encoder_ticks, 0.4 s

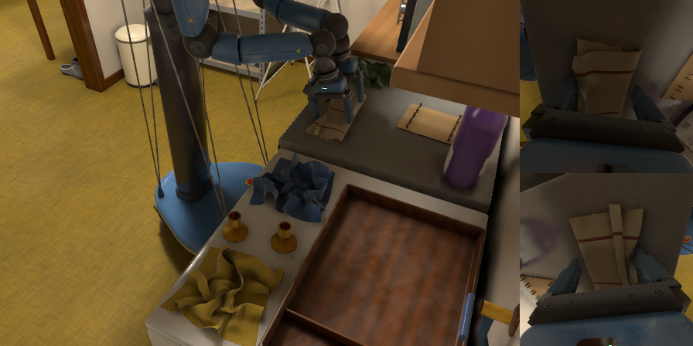R joints -23 2 95 -6 -82 -66, 477 -71 882, 26 0 -97, -96 1 -26, 94. L joints -27 3 94 -7 -83 -64, 473 49 882, 26 0 -97, 97 -1 26, 94. Torso joints 796. Base. Camera 757 -1108 1610, -33 66 -67, 89 45 0
1785,2068,3125,1980,1110,1297,94,1746,2079,3113,1970,1105,1320,94,796,0,0,2048

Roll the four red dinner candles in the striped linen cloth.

1799,2106,3082,2003,1066,1281,94,1763,2118,3069,1998,1060,1301,94,796,0,0,2048
